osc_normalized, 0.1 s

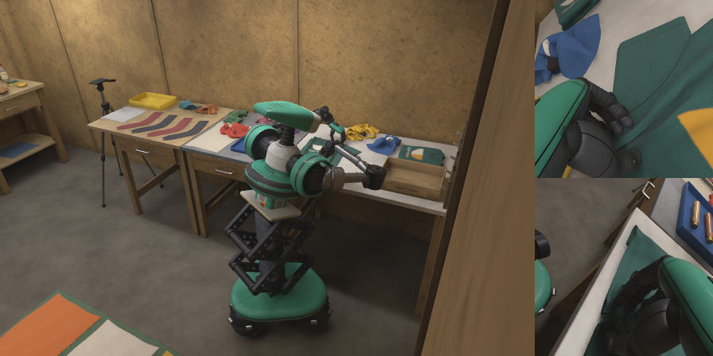R 330 95 16, 0 1 -100, -48 88 1, 29, tips 14 19 124, 21 62 125, 4 64 125, -12 59 122, -28 62 109. L 691 293 16, 1 -1 -100, -48 88 -1, 26, tips 14 -23 124, 21 -64 125, 4 -63 125, -12 -59 122, -28 -62 109. Base. Camera -852 -1352 1164, 44 72 -53, 83 -55 -5

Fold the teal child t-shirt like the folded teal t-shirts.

[-0.005, 0.008, 0.000, -0.006, 0.006, -0.002, 0.61, 0.001, 0.016, 0.000, 0.003, -0.010, 0.000, 0.000, -0.008, 0.000, 0.000, -0.011, 0.000, 0.000, -0.010, 0.000, -0.003, 0.004, 0.000, 0.000, 0.000, 0.000, 0.64, 0.001, -0.012, 0.000, 0.000, 0.009, 0.000, 0.000, 0.009, 0.000, 0.000, 0.011, 0.000, -0.002, 0.010, 0.000, 0.000, 0.000, 0.000]
